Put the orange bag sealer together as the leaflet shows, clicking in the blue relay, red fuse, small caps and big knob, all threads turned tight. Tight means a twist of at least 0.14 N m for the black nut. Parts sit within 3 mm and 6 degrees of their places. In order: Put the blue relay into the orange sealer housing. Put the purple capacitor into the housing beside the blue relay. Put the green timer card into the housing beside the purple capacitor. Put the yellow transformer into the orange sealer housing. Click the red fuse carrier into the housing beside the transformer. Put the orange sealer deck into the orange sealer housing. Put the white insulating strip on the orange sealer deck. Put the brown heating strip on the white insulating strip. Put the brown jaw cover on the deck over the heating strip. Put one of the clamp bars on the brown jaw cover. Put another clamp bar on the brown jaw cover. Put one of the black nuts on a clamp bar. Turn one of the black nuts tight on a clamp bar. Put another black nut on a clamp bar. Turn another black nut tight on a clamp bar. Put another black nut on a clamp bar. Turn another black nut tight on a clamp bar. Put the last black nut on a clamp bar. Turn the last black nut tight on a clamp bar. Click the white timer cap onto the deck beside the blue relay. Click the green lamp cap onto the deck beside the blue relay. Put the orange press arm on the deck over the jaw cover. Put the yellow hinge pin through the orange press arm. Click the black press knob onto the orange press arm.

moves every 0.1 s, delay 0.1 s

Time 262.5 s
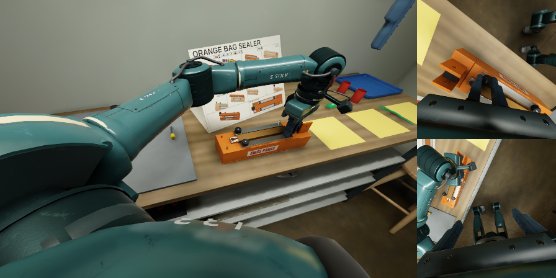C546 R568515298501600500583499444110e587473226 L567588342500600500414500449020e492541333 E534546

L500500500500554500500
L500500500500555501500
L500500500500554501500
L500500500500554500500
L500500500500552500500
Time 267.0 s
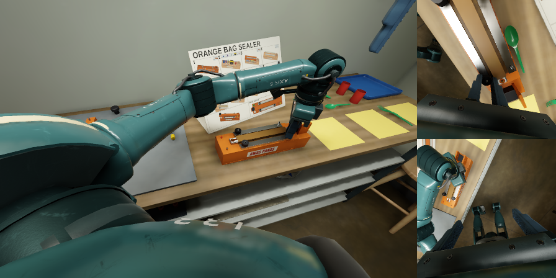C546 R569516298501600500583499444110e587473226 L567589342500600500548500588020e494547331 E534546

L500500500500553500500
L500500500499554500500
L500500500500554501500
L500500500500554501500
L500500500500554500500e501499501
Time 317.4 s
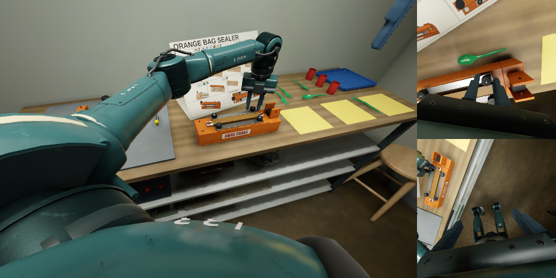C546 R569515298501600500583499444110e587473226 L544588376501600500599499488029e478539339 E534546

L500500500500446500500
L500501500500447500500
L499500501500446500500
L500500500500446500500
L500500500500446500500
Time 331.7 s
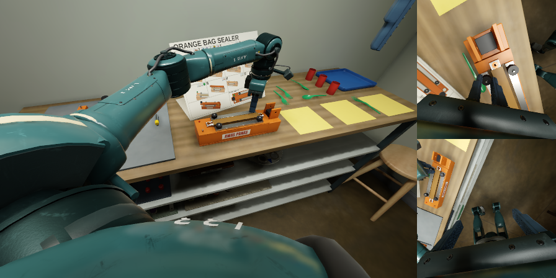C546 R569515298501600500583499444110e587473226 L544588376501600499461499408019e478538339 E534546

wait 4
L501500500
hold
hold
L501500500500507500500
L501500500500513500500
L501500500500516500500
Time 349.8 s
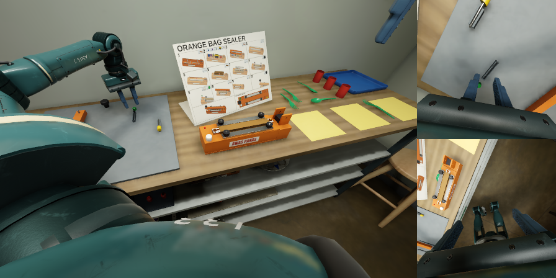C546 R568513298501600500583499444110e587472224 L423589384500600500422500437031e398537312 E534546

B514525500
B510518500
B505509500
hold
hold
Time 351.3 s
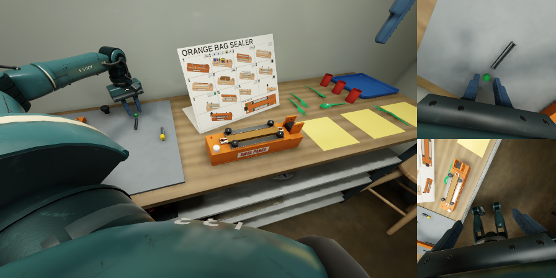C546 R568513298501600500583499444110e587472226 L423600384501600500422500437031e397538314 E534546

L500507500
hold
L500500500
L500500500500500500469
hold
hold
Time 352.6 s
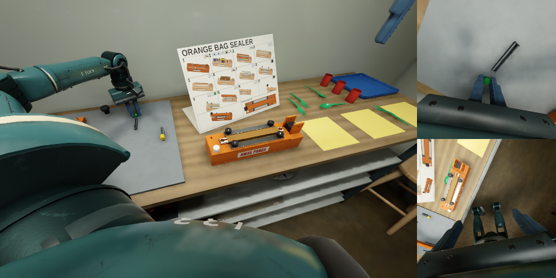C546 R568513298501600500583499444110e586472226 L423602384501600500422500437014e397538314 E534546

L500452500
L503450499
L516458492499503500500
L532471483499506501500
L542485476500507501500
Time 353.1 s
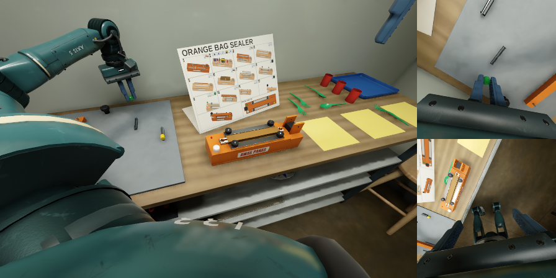C546 R568513298501600500583499444110e587472226 L427579382501600500421501439014e397536314 E534546

L547494474500506500500
L548500472499507499500
L549501472499507499500
L549501472500507499500
L549500473500507500500
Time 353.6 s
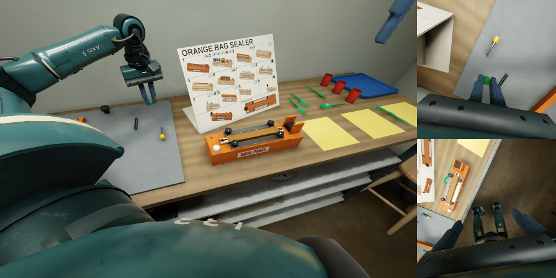C546 R568513298501600500583499444110e586472226 L452576368500600500414500449014e399537316 E534546

Re500500501 L549500473499507500500e517502517
L548500473499507500500
L548500473500507499500
L548501472500507499500
L548500473500507500500
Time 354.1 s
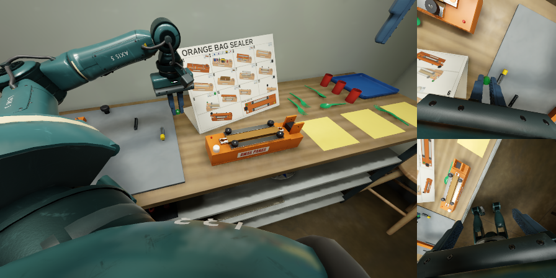C546 R568513298501600500583499444110e587472226 L478576354500600500408500461014e408539325 E534546

L549501473500507500500
L547504474500507500500
L542510476499506499500
L528516484499504499500
L514520492500503500500
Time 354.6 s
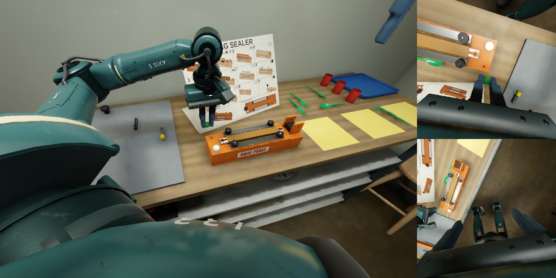C546 R568513298501600500583499444110e586472226 L500578341500600500404500471014e427542336 E534546

L504514497
hold
hold
hold
L500504500
L499508499
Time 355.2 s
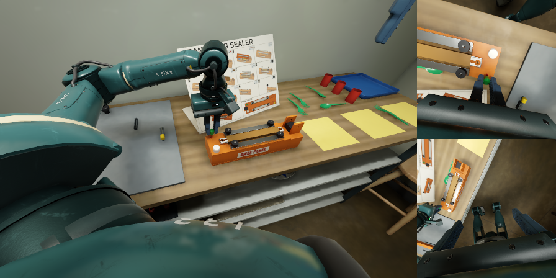C546 R568513298501600500583499444110e587472226 L504584339500600500403500474014e430544337 E534546

hold
L500502499500500499500
hold
L500500500
hold
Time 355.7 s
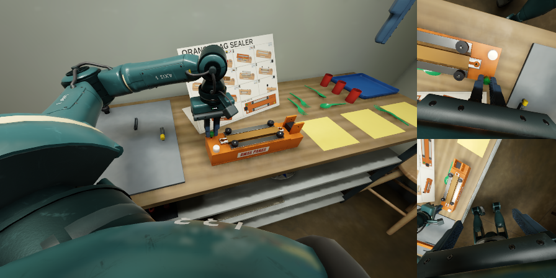C546 R569513298501600500583499444110e587472226 L503586339500600500403500474014e429545336 E534546

L500502500
L500504500
L500506500
L500506500
L500506500
L500505500
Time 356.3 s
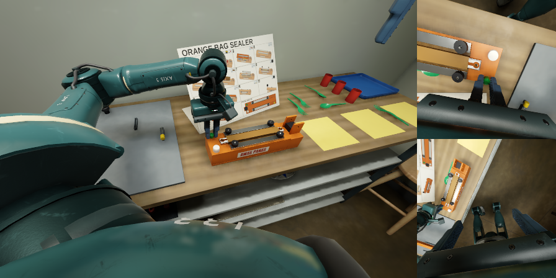C546 R569513298501600500583499444110e587472226 L503588339500600500403500474014e429546336 E534546

L500505500
L500507500
L500509500
L500511500
L500513500
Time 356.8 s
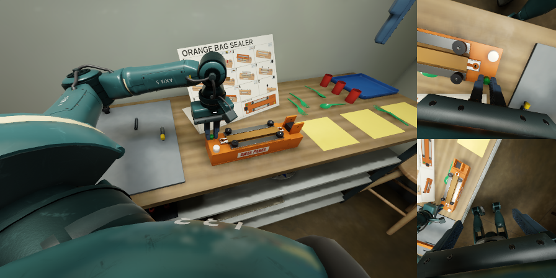C546 R568513298501600500583499444110e587472226 L503589339501600500403501474014e429547336 E534546

L500515500
L500500501
hold
hold
hold
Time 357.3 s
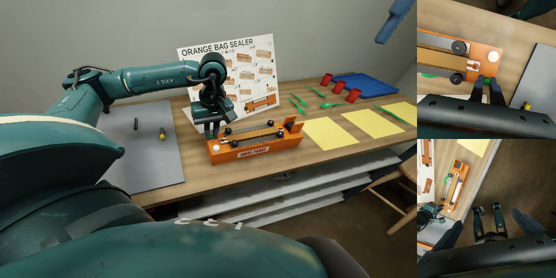C546 R569513298501600500583499444110e587472226 L503590339500600499403500474014e429547336 E534546

hold
hold
L500498500
hold
hold
L500500500
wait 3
L500500500500500500510
L500500500500500500508
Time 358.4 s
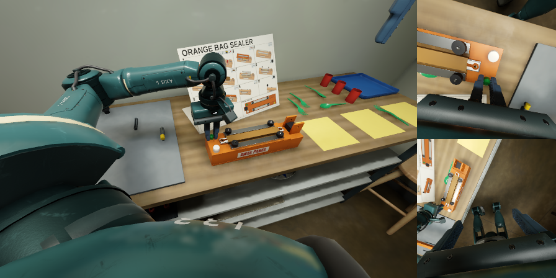C546 R568513298501600500583499444110e587472226 L503590339500600500403500474014e429547336 E534546

hold
hold
hold
hold
L499483500
L494468500
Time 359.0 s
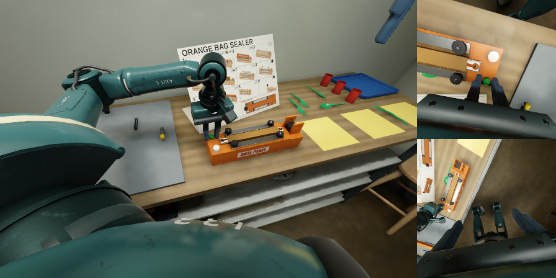C546 R568513298501600500583499444110e587472226 L503589339500600500403500474022e429547336 E534546

L477469500
L458482499500500500523
L447494499
L445501498
L445504498
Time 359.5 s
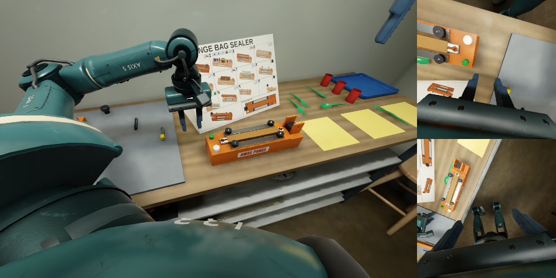C546 R568513298501600500583499444110e587472226 L485579338501600500403501474039e415541329 E534546

L445505498
L445505498500500501500
L445505498
L445506498
L445506499e476484449
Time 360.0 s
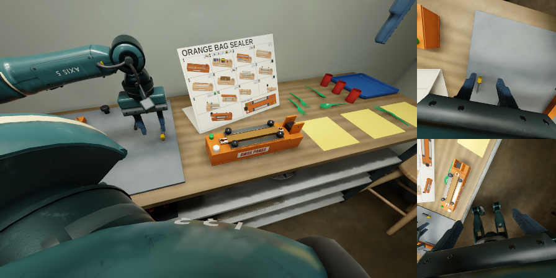C546 R569513298501600500583499444110e587472226 L456581337501600500403501474045e391533305 E534546

L445506499e481487450
L445505499e486491453
L445505498
L445505498
L445506499499500501500
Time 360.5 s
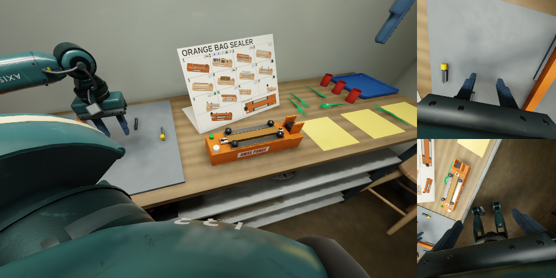C546 R568513298501600500583499444110e587472226 L427584337501600501403501474045e381526279 E534546

L445506499
L445506499e499498476
L445505498e499502478
L446505499
L449505499
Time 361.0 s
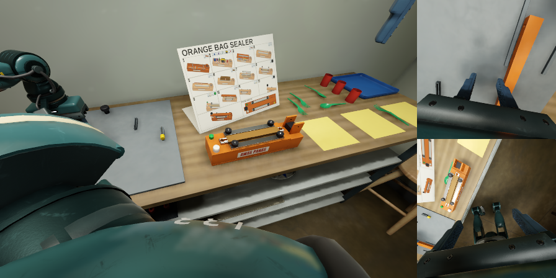C546 R569513298501600500583499444110e587472226 L401587336500600500403500474045e380524264 E534546

L460505499
L471503499
L485501500
hold
hold
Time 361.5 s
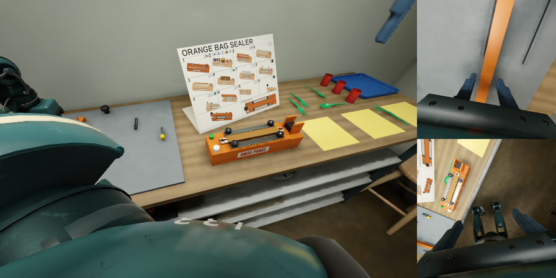C546 R569513298501600500583499444110e587472226 L382589335500600500403500474045e380524261 E534546

hold
L500500500
L500502500
L499511500500499499500
L499520500
L499523500e499507502
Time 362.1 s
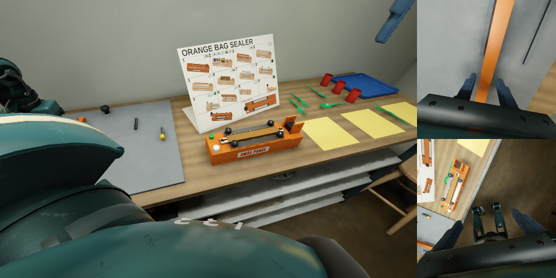C546 R568513298501600500583499444110e586472226 L382590335500600500403500474045e380524261 E534546

L500520500e499507502
L500515500
L500512500
L500507500
hold
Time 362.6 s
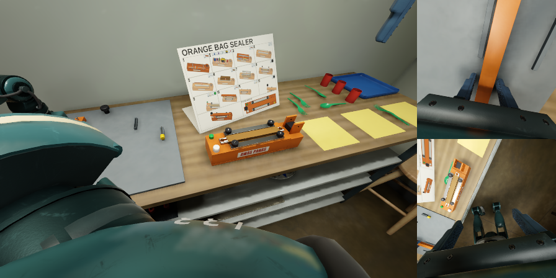C546 R568513298501600500583499444110e586472226 L381600335501600500404501473045e379527262 E534546

hold
L500500500500501500460
L500500500500501500460
L500500500500500500460
hold
hold
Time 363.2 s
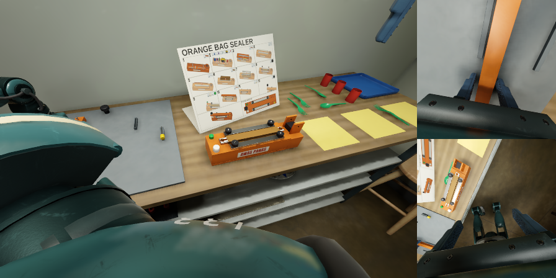C546 R568513298501600500583499444110e586472226 L381601335501600500404500474045e379527262 E534546

hold
L500500500500500500460
hold
hold
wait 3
L500484500
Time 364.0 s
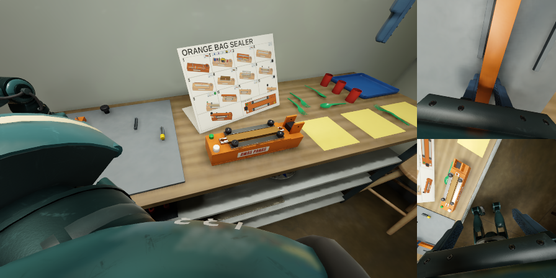C546 R568513298501600500583499444110e586472226 L381601335501600500404500474031e379527262 E534546

L503468500500499500500
L516460500501494500500e501493494
L532464501501488499500e501494498
L546473502501485499500e501495505
L553483502500484499500e500497509
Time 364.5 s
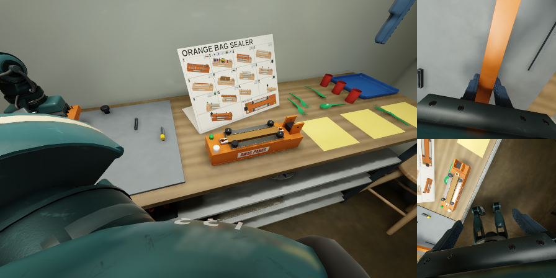C546 R569513298501600500583499444110e587472226 L390586336501600501407502462031e380524260 E534546

L556487502500484498500
L556489501501484498500
L557489502501485498500
L556489502501485498500
L556489502501484498500e503506533
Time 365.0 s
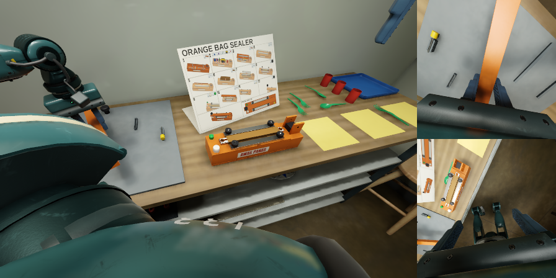C546 R568513298501600500583499444110e587472226 L420579337503600502422504437031e380522269 E534546

L556490502501484499500e505508539
L556491502501484499500e509512546
L556493502501484499500
L556495503502484498500
L556497502501484498500
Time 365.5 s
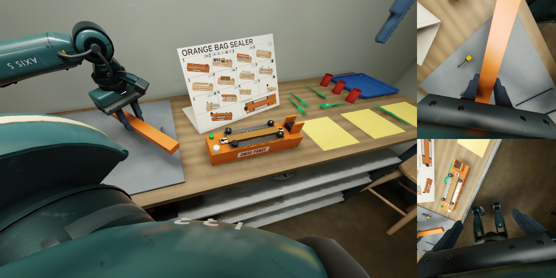C546 R568513298501600500583499444110e587472226 L449575338503600505444506417031e384527290 E534546

L557498502501484499500
L557499503502484499500
L557500503502484499500
L556499502502485499500
L557500501501485499500e556515541
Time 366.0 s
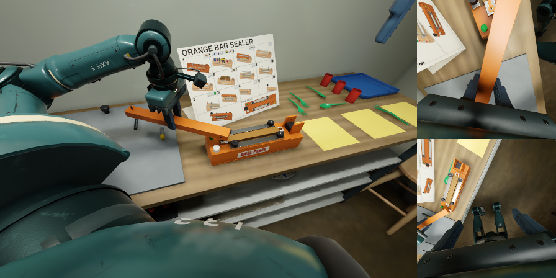C546 R568513298501600500583499444110e587472226 L479575339502600508470509405031e403540321 E534546

L557500502501484498500e555502533
L557500502502484499500e555491528
Re500500500 L557499501502485499500e554483522
L556499502502485499500e554479517
L555499502501484499500e555483512
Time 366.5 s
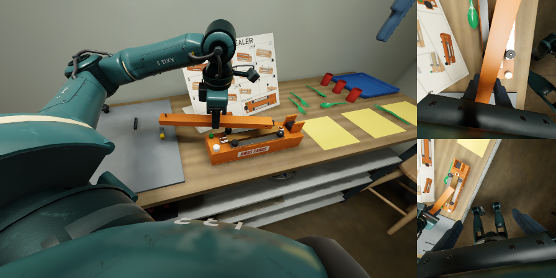C546 R568513298501600500583499444110e586473226 L509575340500599511498511401031e433540338 E534546

Re501500500 L554501502501484499500e555486507
L552500502501486499500e550486503
L542499502502489499500e540490500
L529499501501492500500e531494498
L515500501500495500500
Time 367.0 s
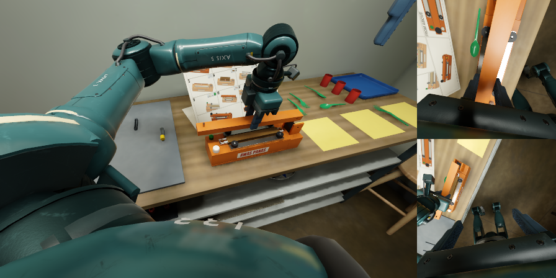C546 R568514298501600500583499444110e587473226 L534576341497599513523514404031e460533342 E534546

hold
L500498500500500499500
hold
L500500500
L500503500
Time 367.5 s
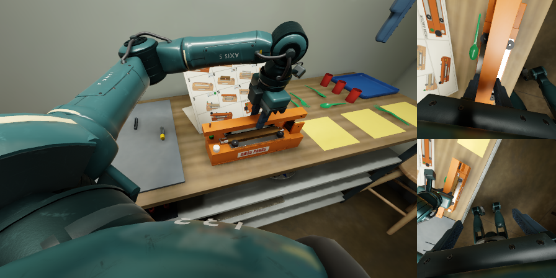C546 R568513298501600500583499444110e586472226 L537575341497599513526513404031e464532341 E534546

L501505500
L500504500
hold
hold
hold
L500500499501500500500
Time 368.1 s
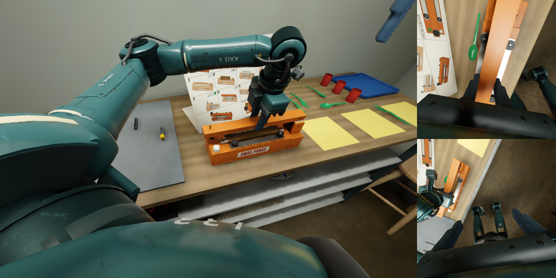C546 R568513298501600500583499444110e586472226 L537577341497599513526513404031e464533341 E534546

L501502499
L501504499
L500504500
L500503499
hold
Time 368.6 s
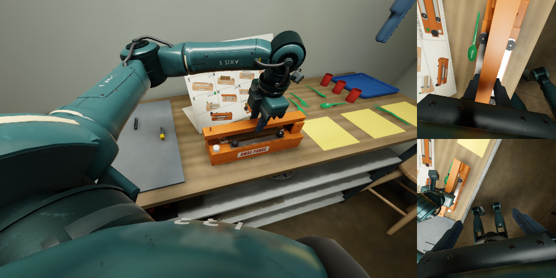C546 R568513298501600500583499444110e586472226 L537579341497599514526514404031e465533341 E534546

L501500498499500500500
L500501499498500499500
L500502499496500499500
L500503500494501499500
L500503500494501499500
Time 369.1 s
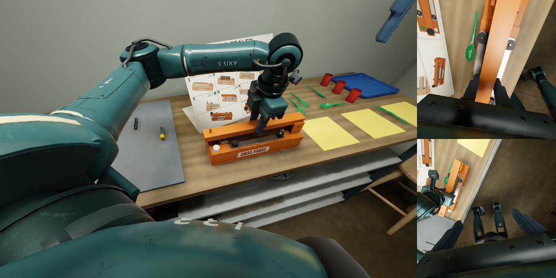C546 R568513298501600500583499444110e587472226 L537580340498600510526510404031e464534341 E534546

L500503500495501499500
L500502500496500499500
L500502500496500499500
L500502500497500499500
L500503500
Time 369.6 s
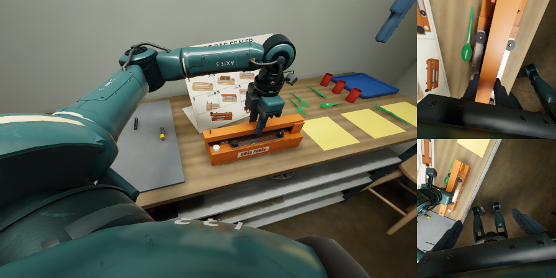C546 R568513298501600500583499444110e586472226 L537582341500600501526501403031e463537341 E534546

L500504500
L500504500
L500504500
L500504500
L500504500
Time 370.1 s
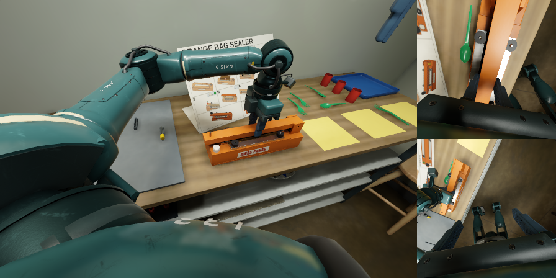C546 R568513298501600500583499444110e586472226 L538584341501600500526500403031e462538341 E534546

L500503500
L499503500
L500499500
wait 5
L500500500500500500510
L499500500500500500508
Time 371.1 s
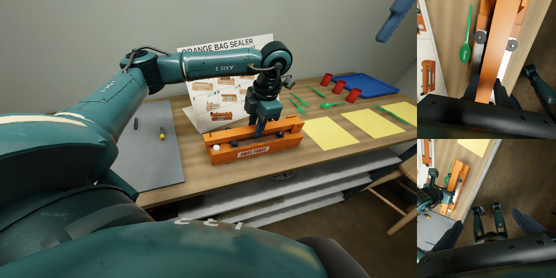C546 R568513298501600500583499444110e586472226 L538585341501600501526500403031e462538341 E534546

hold
hold
hold
hold
L500485500
L499471500500499500500
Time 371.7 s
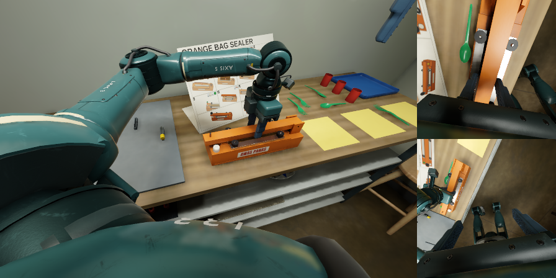C546 R568513298501600500583499444110e586472226 L537585341501600501526500403039e462538342 E534546

L491469501500493500500
L481476501500486500500
L472485503500483500500
L468492503500482500500
L466498503500481501500
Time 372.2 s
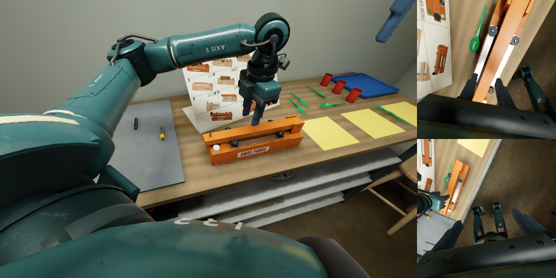C546 R568513298501600500583499444110e586472226 L530572341501600501541500409039e456533342 E534546

L465500503500481501491
L465501504499482500500
L465501504499482500500
L465501503500482500500
L466500503500482501500
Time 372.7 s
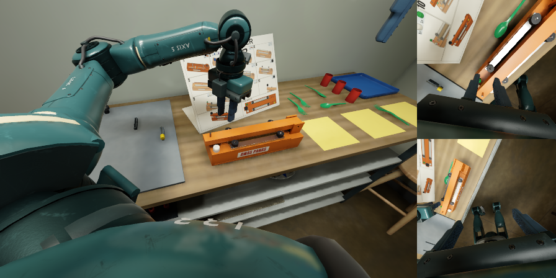C546 R569513298501600500583499444110e587472226 L512572343501600500570500428030e438534340 E534546

L466500503500482501500
L465501504500482500500
L465501503500482500500
L465501503499482500500
L466503503499482500500
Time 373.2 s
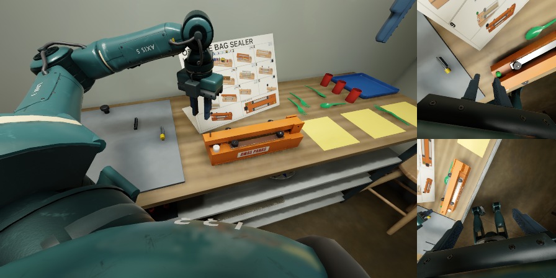C546 R569513298501600500583499444110e587472226 L495572345501600501588500452030e421535333 E534546

L466506503500482500500
L467509503500481501500
L468511504500481501500
L469515503500482500500
L471518502500482500500
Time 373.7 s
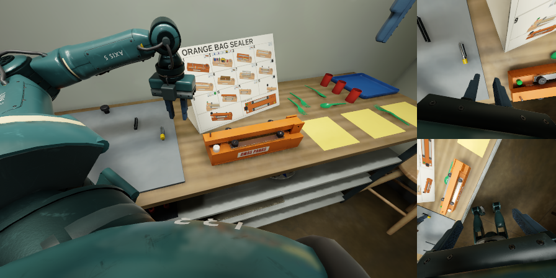C546 R568513298501600500583499444110e586472226 L476575347500600500599500488030e406536323 E534546

L473521503500482500500
L475522503500482500500
L477521502500484500500
L481518501500487500500
L490511501500492500500
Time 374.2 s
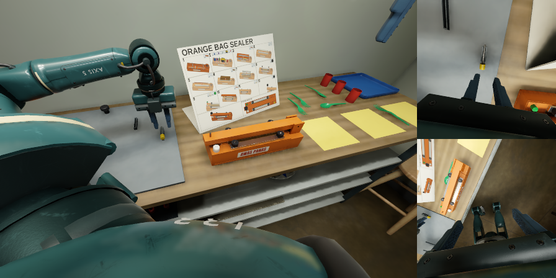C546 R569513298501600500583499444110e587472226 L462586348500600500598500520030e395536312 E534546

hold
L500500500
hold
L500501500
L501510501
L501520501
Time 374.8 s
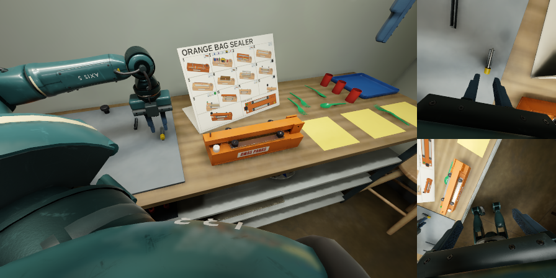C546 R569513298501600500583499444110e586472226 L459589348500600500596500527030e394536310 E534546

L501522500
L500519500
L500515500
L500512500
L500507500
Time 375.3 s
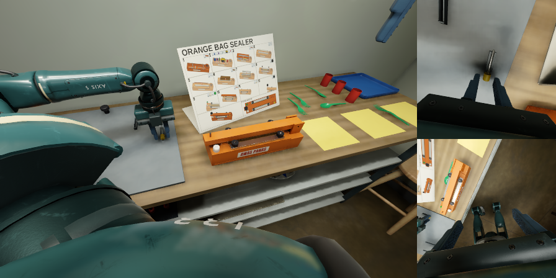C546 R568513298501600500583499444110e586472226 L459598348500600500596500527030e394537311 E534546

hold
hold
L500500500499501501470
hold
L500500500500500500500
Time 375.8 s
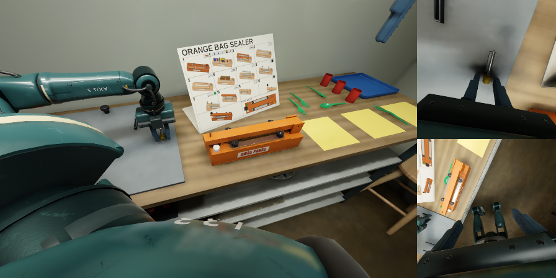C546 R568513298501600500583499444110e586472226 L459601348500600500597500526029e395537311 E534546

hold
hold
hold
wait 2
L500484500
L501467500
